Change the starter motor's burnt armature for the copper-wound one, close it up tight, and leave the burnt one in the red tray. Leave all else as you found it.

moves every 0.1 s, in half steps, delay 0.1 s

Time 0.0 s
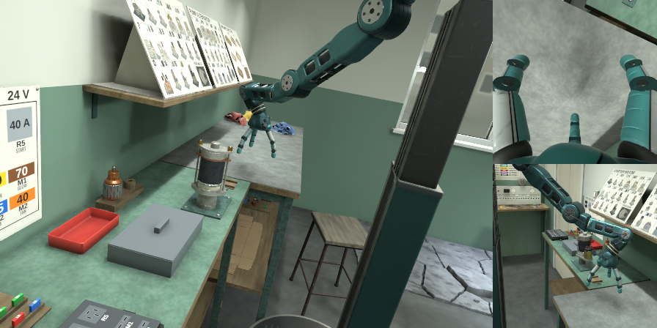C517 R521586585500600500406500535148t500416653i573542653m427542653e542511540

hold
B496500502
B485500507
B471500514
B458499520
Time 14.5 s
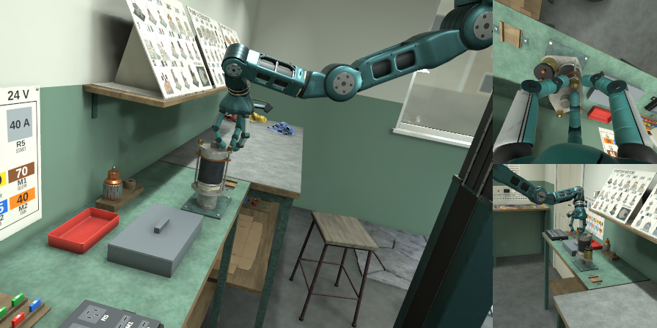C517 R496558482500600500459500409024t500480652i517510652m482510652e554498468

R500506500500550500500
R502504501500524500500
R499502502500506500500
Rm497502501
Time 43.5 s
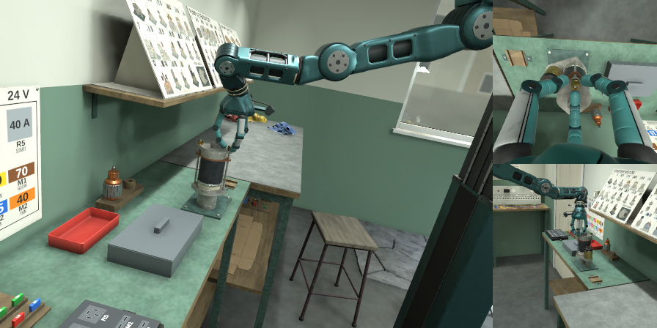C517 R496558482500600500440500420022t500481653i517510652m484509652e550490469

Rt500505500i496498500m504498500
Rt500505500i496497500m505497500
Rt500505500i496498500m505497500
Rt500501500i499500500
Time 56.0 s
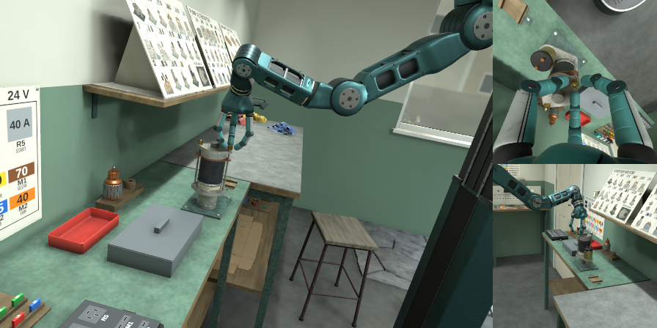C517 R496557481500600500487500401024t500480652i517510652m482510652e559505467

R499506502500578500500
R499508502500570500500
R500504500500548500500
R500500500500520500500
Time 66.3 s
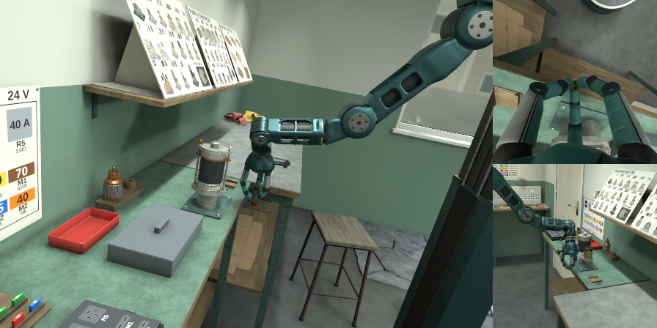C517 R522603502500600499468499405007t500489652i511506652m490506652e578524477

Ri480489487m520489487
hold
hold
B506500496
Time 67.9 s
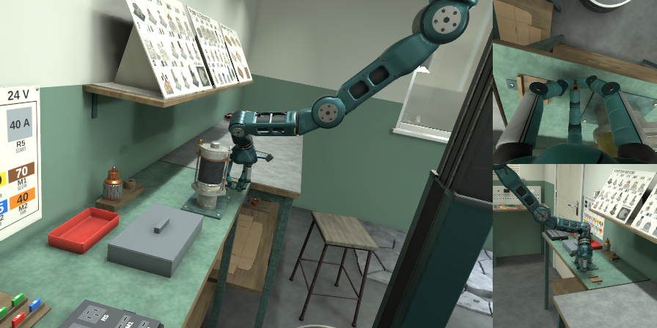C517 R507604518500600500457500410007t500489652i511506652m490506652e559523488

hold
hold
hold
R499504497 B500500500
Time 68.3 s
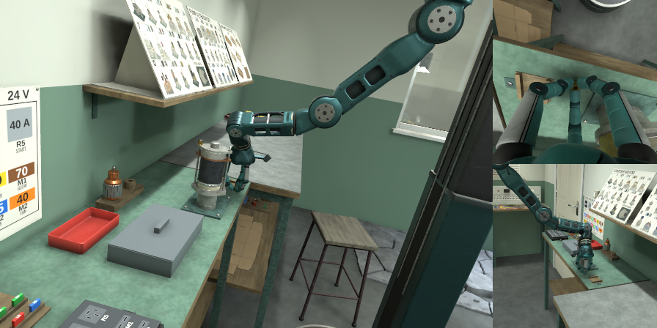C517 R507604518500600500457500409007t500489652i511506652m490506652e559523488

R496510498
R496516498
R499518497
R503514497502500501500
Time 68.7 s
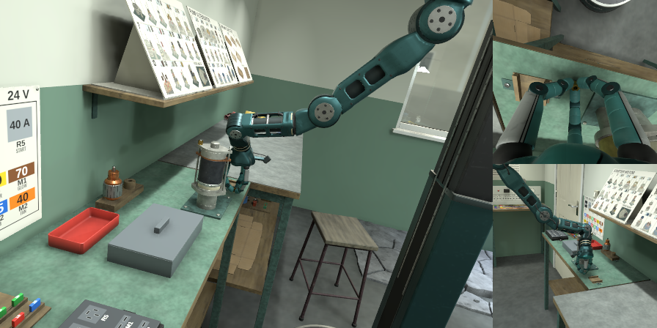C517 R506607518500600499457500410007t500489652i511506652m490506652e557522488

R501508498
R501506498
hold
Rt500517491i478488486m522488485
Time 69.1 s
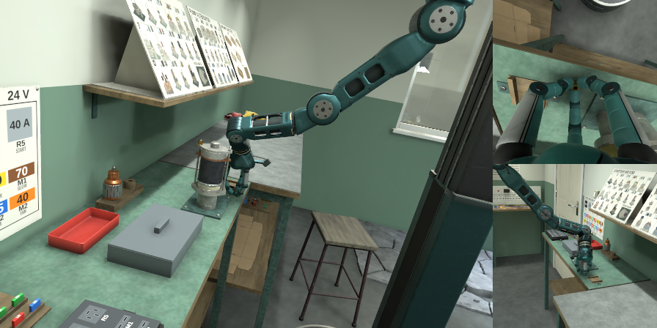C517 R506608517500600500457500410007t500489652i511506652m490506652e556521488

Rt500519489i476487483m524487482
Rt500515492i480489488m520489487
Rt500505497i493496496m507496496
Rt500499500i501500500m499500500
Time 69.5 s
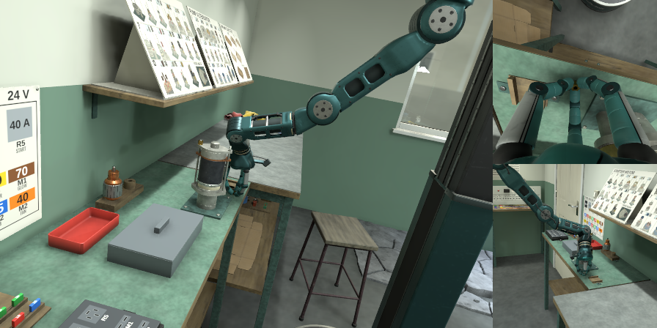C517 R506608517500600500457500410007t500489652i511506652m490506652e556521488

Rt500499500i501501500m499501500
Rt500498500i502501500m499501500
Rt500498500i502501500m498501500
Rt500493500i505503500m495503500
Rt500490500i508505500m492505500
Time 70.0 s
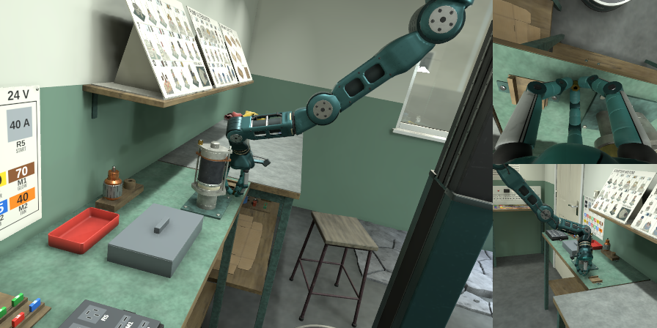C517 R506608517500600500457500410012t500486652i513508652m488507652e556521488

Rt500489500i509505500m491505500
Rt500491501i508505501m492505501
R500500500t500493501m494504501
R500492500t500499500i499500500m501499500
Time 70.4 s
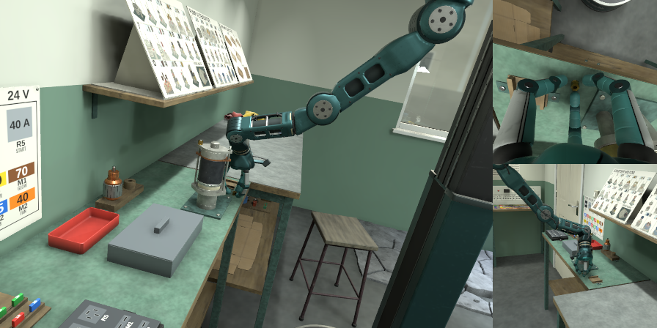C517 R506608517500600500457500410031t500476652i521512652m480512652e556521488

R497480501t500511496i486492494m514492494
R489456500500498500500t500521491i475486487m525486487
R481436498503496499500t500522489i474485483m526485483
R471418496505494498500t500493504i507504505m493504505
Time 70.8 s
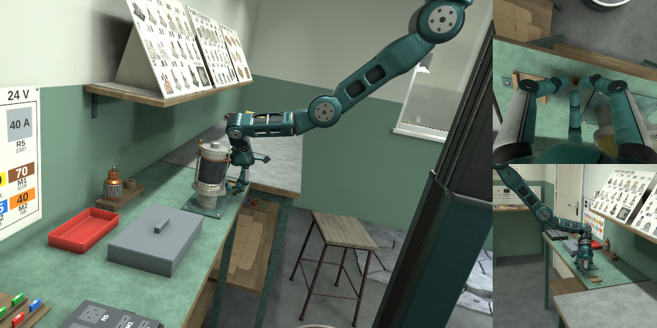C517 R505602517500600500458500409001t500489646i507504645m494503645e558523487

R461408494505492498500i513508508m486508508
R458404491504492500500
R459406484504490500500
R459408474504490502500
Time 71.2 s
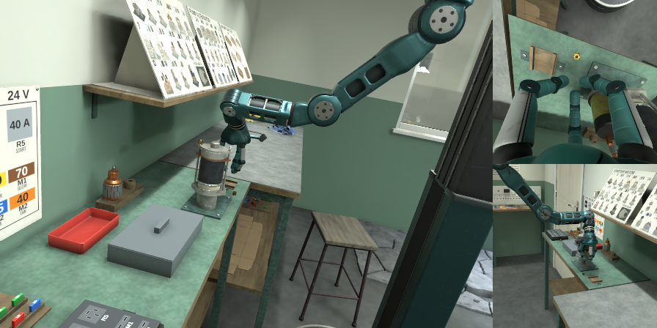C517 R497582516500600504463504407025t500478652i518510652m482510652e554520485

R459410465501488503500
R459416454500488504500
R458420445500486504500
R462428436500484504500
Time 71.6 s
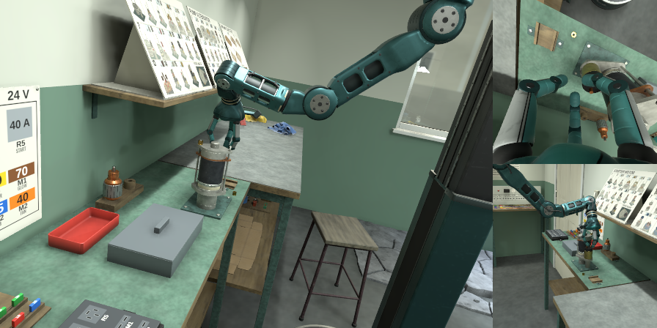C517 R489565509498600506471505405028t500478652i519511652m481511653e550517482

R465438429498484506500
R470458424496488505500
R474478424495492502500
R478496439496496500500
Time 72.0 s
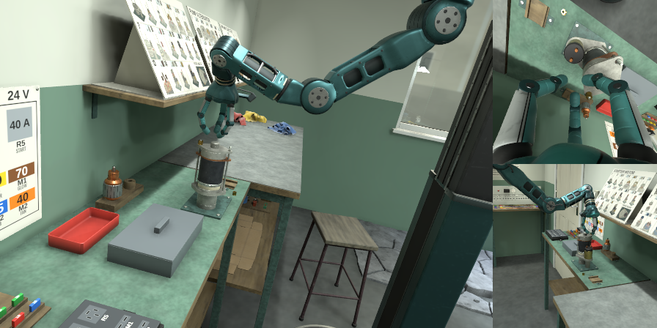C517 R481553494493600504481503402028t500478652i519511652m481511653e545512475

R485506459496498500500
R491506481
R498502495
hold
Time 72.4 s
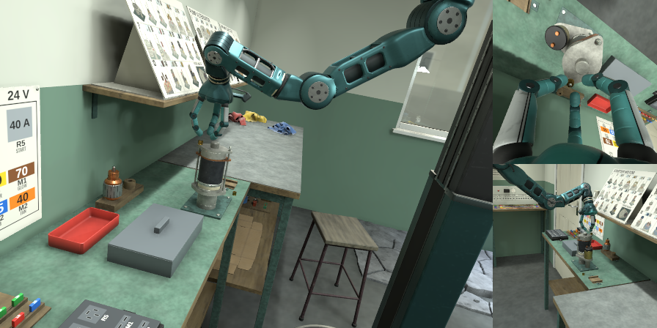C517 R478553484493600502483500401028t500478652i519511652m481511653e543509471

hold
R497504503i499500500m501500500
R489508504t500504499i494497498m506497498
R482514506t500502500i499499500m501499500
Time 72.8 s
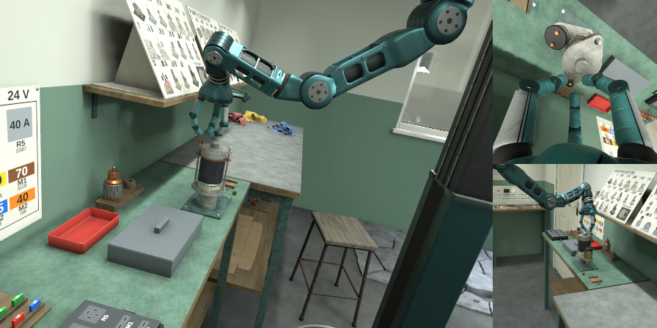C517 R477553484493600501483500401027t500478652i519511652m481511653e542508471

R480518507t500506498i493496497m507496497
R487520505t500499501i502501501m498501501
R492520503
R497514501
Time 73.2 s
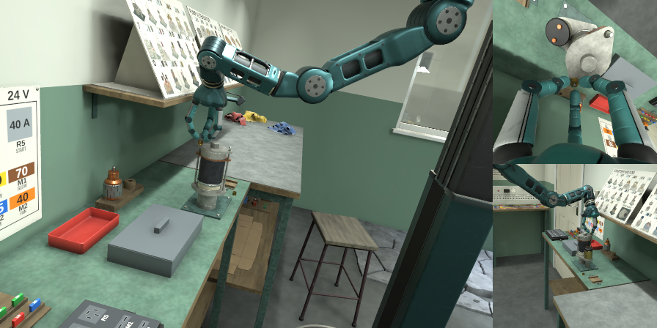C517 R474557486493600501483500401019t500481652i515509651m485509651e540506472

R500508500
hold
hold
hold
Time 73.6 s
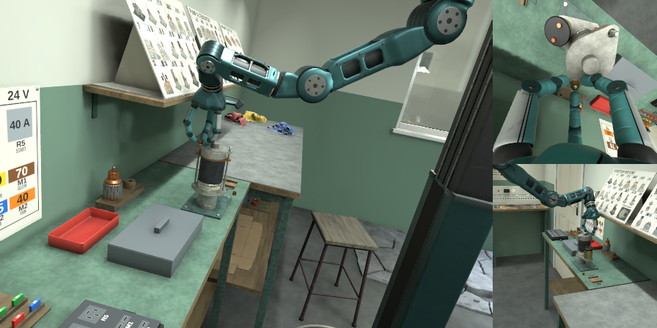C517 R474559486493600501483500401024t500479653i518510652m482510653e540506472

Rt500506500i496498500m504497500
hold
Rt500506500i496497500m505497500
Rt500506500i495497500m505497500
Rt500506500m505497500
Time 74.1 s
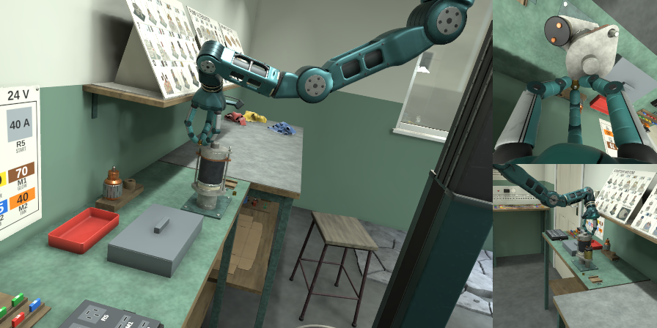C517 R474559486493600501483500401014t500486653i514508653m486508653e540506472

Rt500506500i495497500m501499500
Rt500505497i495497497m506496496
Rt500513492i484491490m517490489
Rt500521486i475486481m527485480
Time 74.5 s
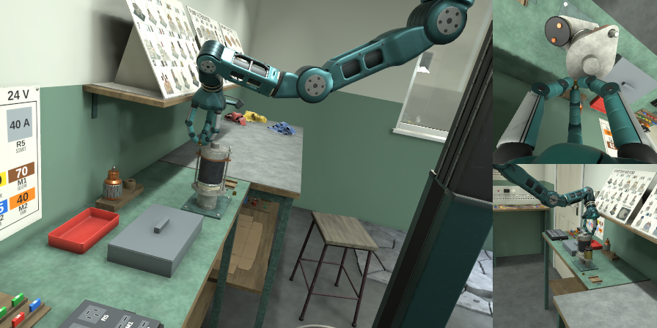C517 R474559486493600501483500401008t500489653i511506652m488507653e540506472

Rt500517490i480489486m522487485
R500498500500488500500m521488486
R500498500503466499500t500516491
R500498500504438500500
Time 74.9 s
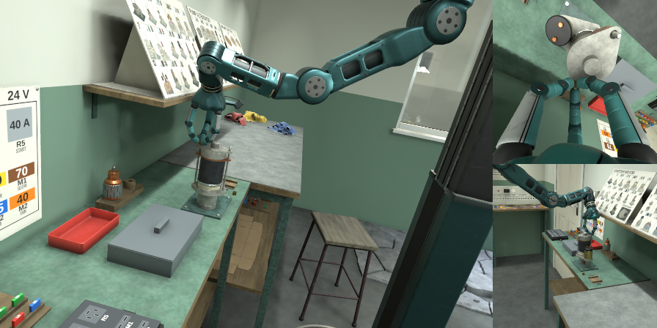C517 R474559486494600501494501400007t500490652i510506652m489507652e542508472

R501500498504412500500
R501500498506398501500t500517490i479488486m522487485
R501500498507394499500t500520488i477487483m524486483
R503500499507392499500t500522486i474486480m527484480
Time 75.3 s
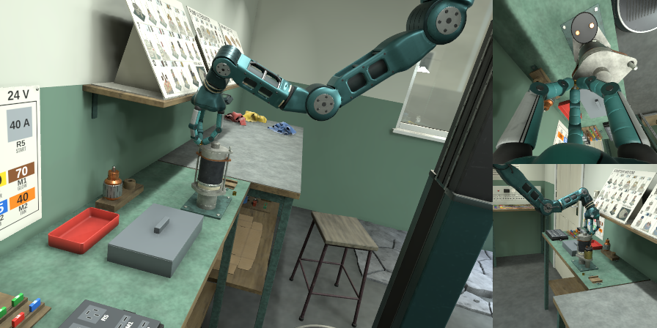C517 R473559486494600501560504420007t500489652i510506652m489506652e551518474

R503500499506392501500t500523486i473485480m528484479
R503500499506416502500
R502498501504458502500
R502500501500488500500
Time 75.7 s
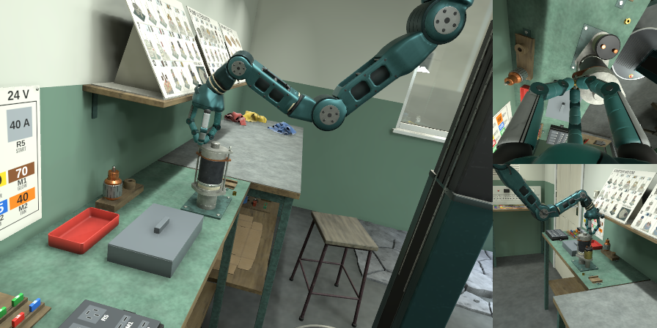C517 R473559486493600502594507466006t500489652i510506652m489506652e557523477

hold
Rt500520487i476486482m525485482
R503500499500504500500t500511494i487493492m513492492
R503500499500510500500t500501500i499500500m501500500
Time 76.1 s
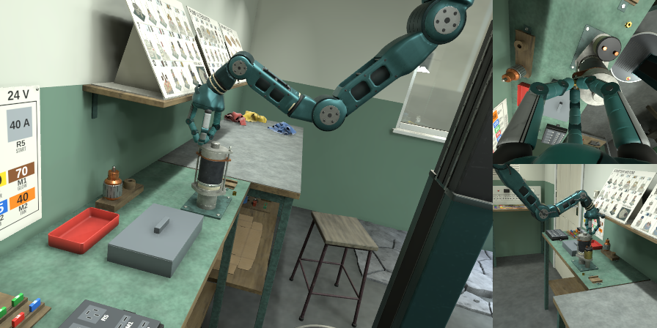C517 R473559486493600502594507467007t500489652i510506652m489506652e557523477

R502498501498510499500t500499500i501500500m499500500
R502496501498508499500t500499500i501501500m499501500
R502496501497520501500t500499499i501501499m499501499
R500494500497544501500t500498499i502501499m498501499
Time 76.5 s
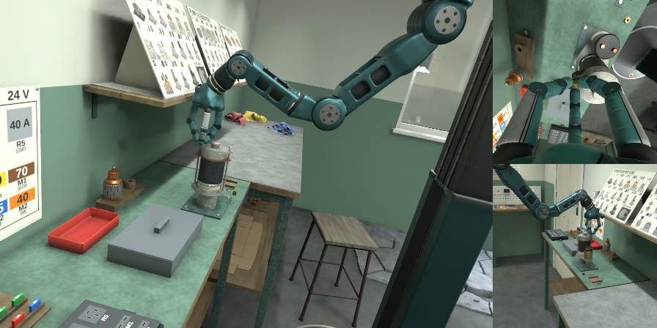C517 R474558486494600501591506460011t500486653i512507652m487507653e556522477

R501494498496570500500t500493499i506503500m494503500
R501496498496594500500t500493499i505503501m494504500
R500500500493608501500t500495500m497502500
R498500499493612501500
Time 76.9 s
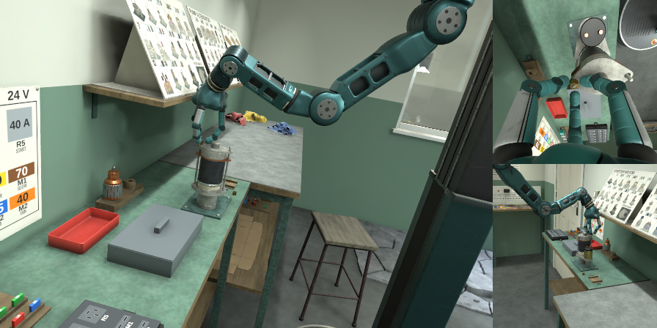C517 R474557486493600500546504411024t500479652i516509652m482511652e550517473

R498500499494612499500
R498500499494612499500i502501501
R500500500495604502500t500501500
R500502500495588502500
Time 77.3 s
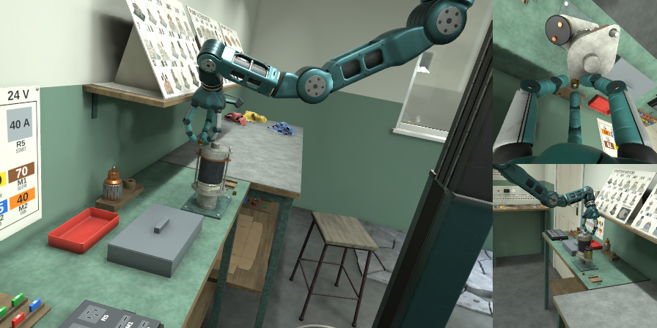C517 R474558485493600501475499403024t500479652i517510653m482510652e541506472

R499506502494574499500
R499504502496560500500
R501502503498532499500
hold
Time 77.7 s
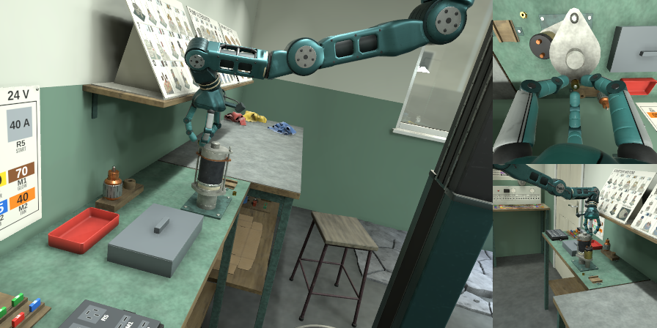C517 R474559486493600501431496427024t500480652i517510653m482510652e530488474

hold
hold
Rt500504500i496498500m503498500
hold
Rt500504501i495497500m503498501
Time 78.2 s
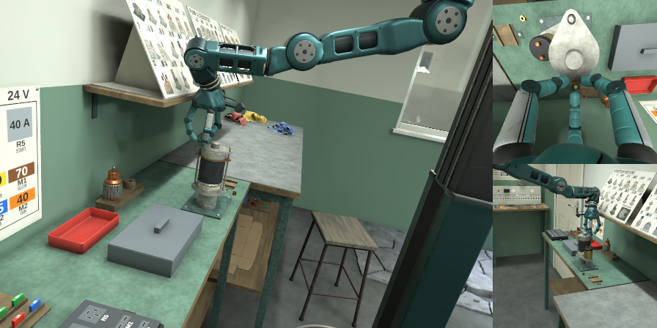C517 R474559486493600501431496427021t500482652i516509653m483510652e530487474

Rt500504500i495497500m503498500
Rt500505500i495497500m504498500
Rt500505500i500500499m505497500
Rt500505500
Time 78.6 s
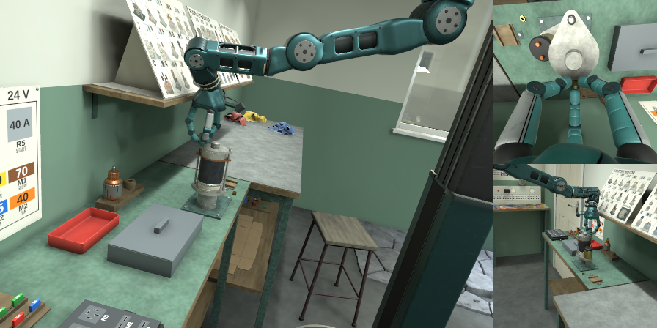C517 R474559485493600501432496427011t500487653i512507653m487508652e530487474

Rt500503498i494497497m504498498
Rt500511493i482489490m514492490
Rt500518488i472484482m524487482
R498500499502490501500t500518489
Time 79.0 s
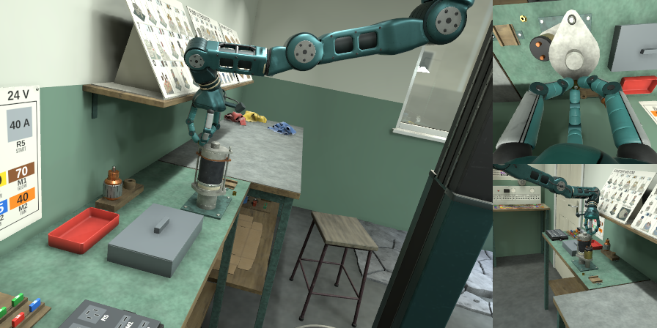C517 R474559486494600501431496427008t500489652i511506652m488507652e530487474

R498500499502462501500t500518489i474485482m524487483
R498500499504436500500t500520487i472484479m526486480
R498500499506414501500m526485480
R498500499506398501500
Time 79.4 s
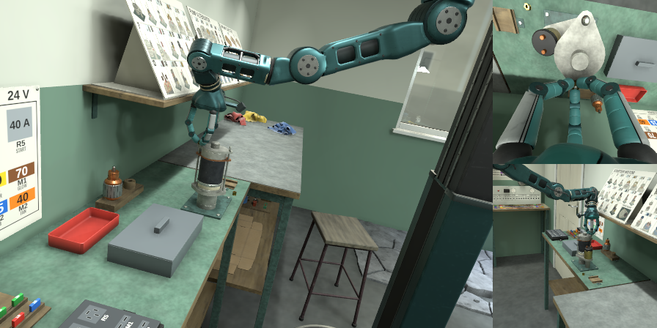C517 R474559486493600501452498412007t500490651i510506652m489506652e535497473

R498500499507388499500
R501500498509386499500
R501500498508388501500
R501500498508388501500
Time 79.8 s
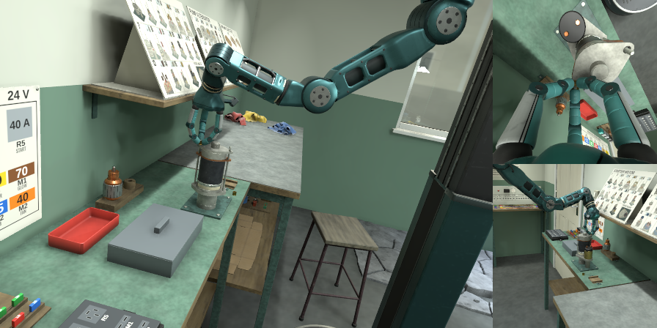C517 R474559486494600501528502404006t500489651i510506652m489506651e547513472

R503500499508388501500
R503500499506392501500
R502500501504430500500
R502500501502472501500
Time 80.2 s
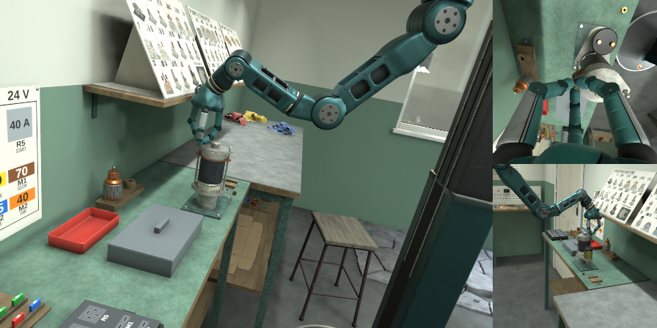C517 R473559486494600501592507462006t500489651i510506652m489506651e556523477

hold
hold
hold
hold
R504500500
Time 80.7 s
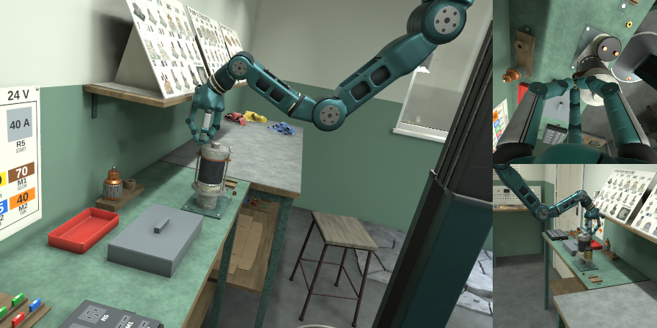C517 R473559486493600501594507467006t500489651i510506652m489506651e557523477

hold
hold
R504498500500506500500t500512493i484490490m516492490
R504498500500510500500t500501499i498499499m502499499
R504496500498510499500t500499500i501500500m499500500
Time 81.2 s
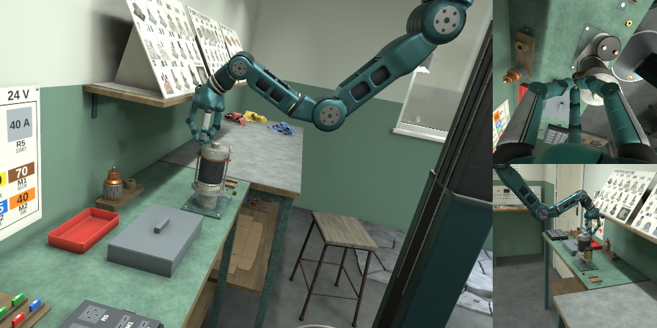C517 R473559486493600502593507463008t500488652i510506652m489507652e557523477

R504494500498512499500t500499500i501501500m499501500
R502494501498532499500t500499500i501501500m499501500
R502494501497558501500t500499499i502501499m498501499
R501496498496584500500t500495499i505503500m495503500
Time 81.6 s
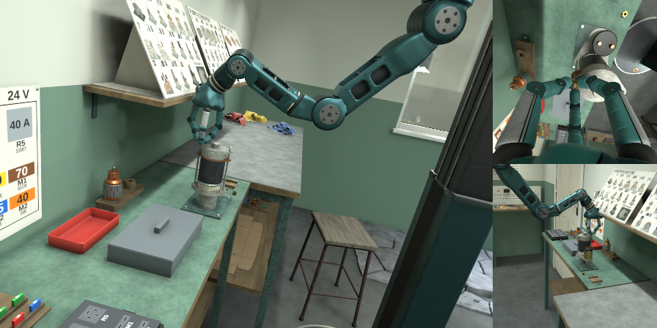C517 R474558486494600501585506448012t500485652i512507652m487508652e556522476

R501498498493602501500t500494499i505503500m495503500
R498500499493610501500t500495501m497502501
R497500501493612501500t500498501
R498500499494612499500i503502501
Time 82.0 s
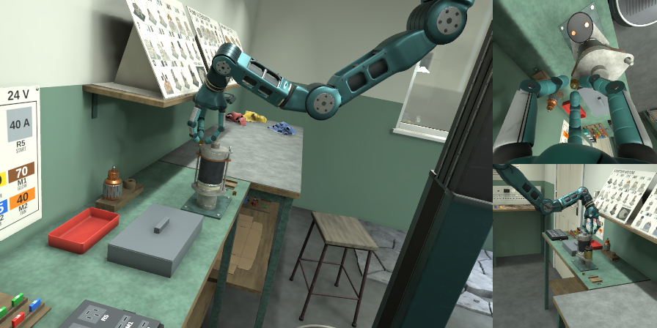C517 R474557486493600500526502404022t500480652i515509651m482510652e549516473

R498500499494610499500i503502501
R498500499495598502500i501501501
R499504502495584502500
R501506503496570500500
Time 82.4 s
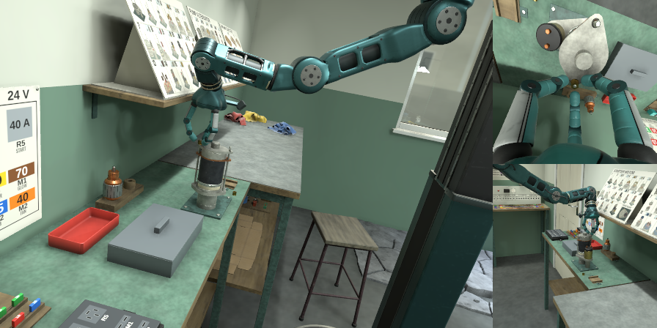C517 R474558485493600501453498412024t500480652i518510653m482510652e537500472

R501502503496542498500
R502502501498516499500
hold
hold
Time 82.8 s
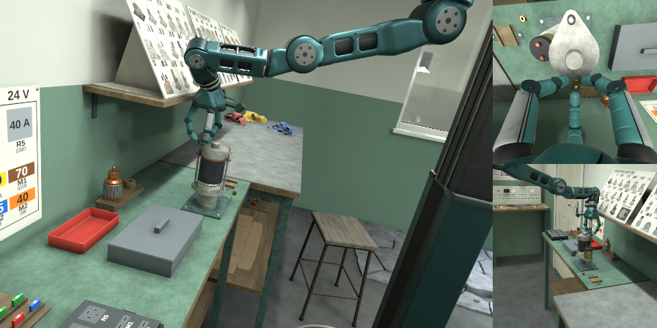C517 R474559486493600501431496428024t500480652i517510653m482510652e531489474

Rt500503500i497498500m502499500
Rt500505500i495497500m504498500
Rt500505500
Rt500505500i495497500m504498500
Rt500505500i495497500m504498500
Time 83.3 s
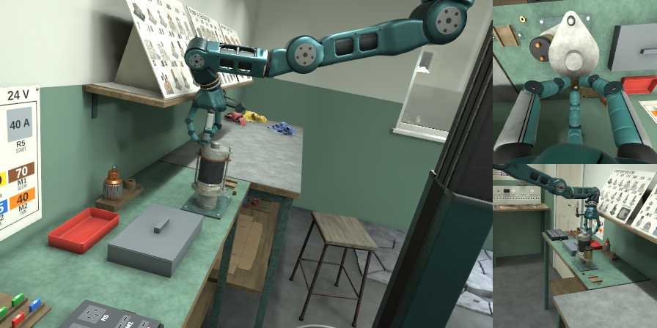C517 R474559486493600501431496428016t500484652i514508653m485509652e531489474

Rt500505500i499500500m504497500
Rt500505500m500500499
Rt500501499i497498498m503498498
Rt500509495i485492492m513492492
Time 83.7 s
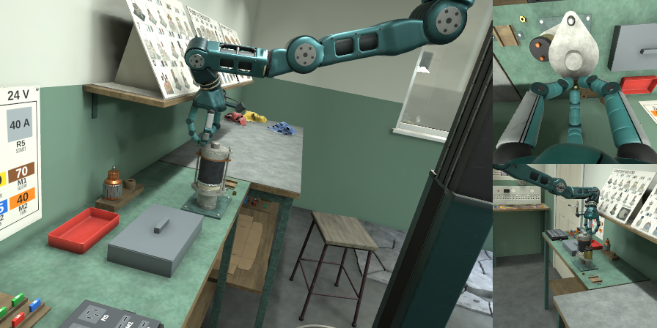C517 R474559486493600501431496428011t500489653i512507653m486508653e531489474

Rt500516490i475486484m524486485
R498500499500494500500
R499500502502466501500i478488486m521488487
R499500502504434500500
